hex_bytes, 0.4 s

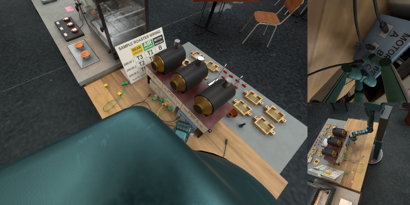R 216 806 257, 54 74 40, 60 -67 44, 30, tips 0 29 106, 17 10 152, -17 10 153. Base. Head 61 60. Camera 852, 0 87 50, 100 0 0

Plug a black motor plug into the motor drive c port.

8087837FB800800800CD3800800800800800800800800800800800800800800
